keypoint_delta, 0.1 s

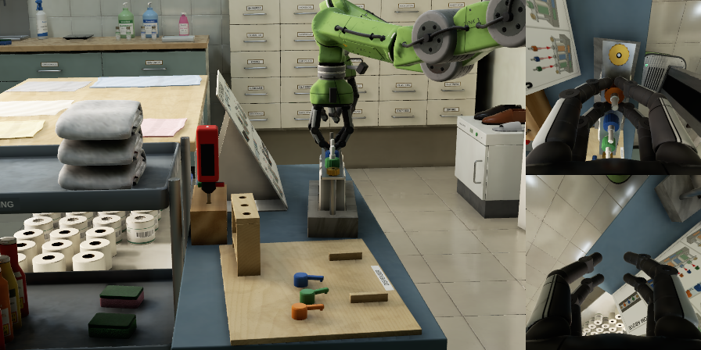R 180 350 1899, 0 100 0, -70 0 -72, 30, tips 19 -23 146, 18 23 147, -18 23 147, -18 -23 147. L 145 375 1662, 0 100 0, 100 0 -1, 1, tips 20 8 146, 18 -9 145, -18 -3 145, -18 5 145. Base. Camera 519, 0 26 97, 100 1 0

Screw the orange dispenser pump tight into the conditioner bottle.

R500500500503500503497500497t500500500i500500500m500500500r500500500 L501499501495500499504500499t499504500i500499499m500494500r500504500 B500500500
